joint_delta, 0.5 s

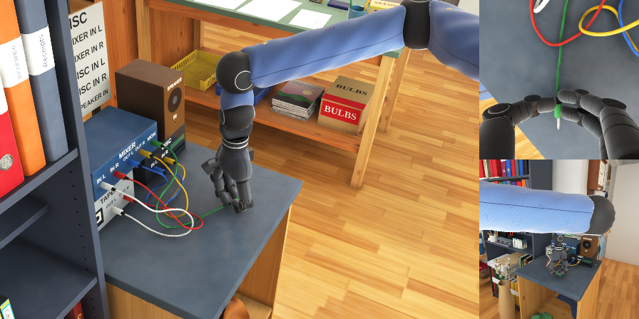R joints 84 49 -98 96 -80 -6 171, 766 -352 23, 0 -3 -100, 83 -55 1, 4, tips 0 -16 158, 15 7 160, -15 14 160. Torso joints 715. Base. Camera 370 527 873, 32 -74 -60, -89 -44 7

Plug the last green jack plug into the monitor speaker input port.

R580532427558573436271496t500506498i500495498m500496498 T494 B500500500
